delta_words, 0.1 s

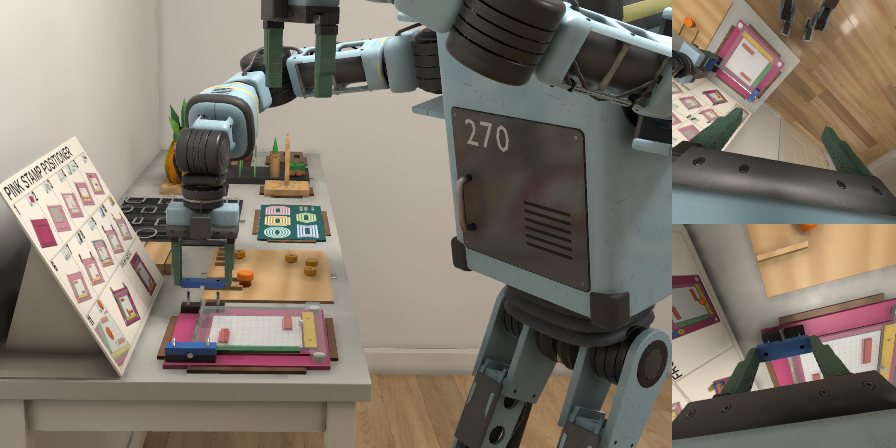R -200 439 1323, 0 100 0, 100 0 5, 69. L -45 97 1072, 0 100 0, 55 0 -84, 110. Base. Camera 1325, 1 25 97, 100 -4 0

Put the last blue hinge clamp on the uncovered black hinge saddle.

R down 1 close 5 L right 0 B500500500
